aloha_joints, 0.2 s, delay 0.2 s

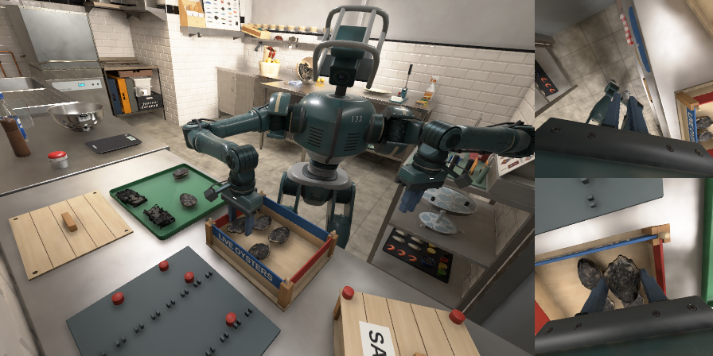R joints 80 50 -74 100 -96 98 80, 475 -245 78, 1 0 -100, -53 -85 -1, 54. L joints 111 54 -95 119 -73 94 -89, 379 202 166, 1 0 -100, 44 -90 1, 14. Torso joints 380. Base. Camera 974 -116 543, -85 -11 -51, -17 98 8
[1.941, 0.937, -1.659, 2.079, -1.282, 1.643, -1.548, 0.12, 1.389, 0.873, -1.292, 1.744, -1.669, 1.719, 1.400, 0.49, 0.380, 0.000, 0.000, 0.000]

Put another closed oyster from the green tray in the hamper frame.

[1.941, 0.937, -1.659, 2.079, -1.282, 1.643, -1.548, 0.12, 1.305, 0.876, -1.327, 1.741, -1.738, 1.627, 1.392, 0.44, 0.380, 0.000, 0.000, 0.000]
